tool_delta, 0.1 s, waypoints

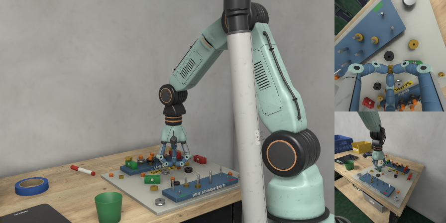R 14 426 1213, -1 100 0, -86 0 52, 12, tips 0 -14 132, 12 7 132, -12 7 132. Base. Camera 509, 0 19 98, 100 2 0

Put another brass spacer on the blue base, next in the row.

R492457502501499518488t500508494i490494493m510494492 B500500500
